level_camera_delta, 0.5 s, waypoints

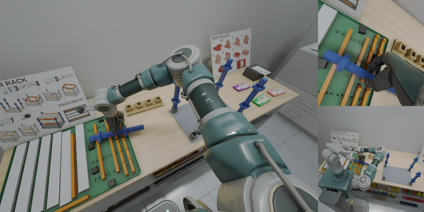R -225 562 332, 9 89 -44, -19 45 87, 17, tips 15 30 125, 24 62 126, 6 63 126, -9 40 66, -21 39 59. Base. Head -26 48. Camera 1468, 0 75 67, 100 0 0

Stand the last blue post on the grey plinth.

R500499500500500500483t506540481i497479491m499481490r500500496l501500497 B500500500
